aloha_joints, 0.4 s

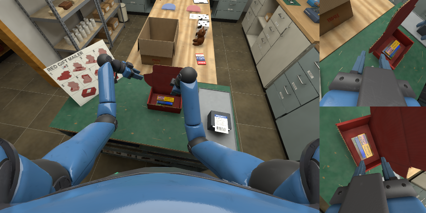R joints -13 21 113 3 -109 -57, 579 -88 191, 41 14 -90, 88 -33 34, 48. L joints 6 36 80 43 -96 -57, 689 132 205, 30 -65 -70, -90 -44 1, 42. Torso joints 758. Base. Head 0 58. Camera 98 0 770, 53 0 -85, 0 -100 0
[0.112, 0.635, 1.397, 0.750, -1.679, -1.003, 0.45, -0.231, 0.373, 1.966, 0.044, -1.898, -1.001, 0.51, 0.758, 0.000, 0.000, 0.000, 0.000, 1.013]

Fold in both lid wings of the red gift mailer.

[0.111, 0.635, 1.397, 0.749, -1.678, -1.002, 0.45, 0.030, 0.326, 2.129, 0.360, -1.854, -0.862, 0.45, 0.758, 0.000, 0.000, 0.000, 0.001, 1.013]
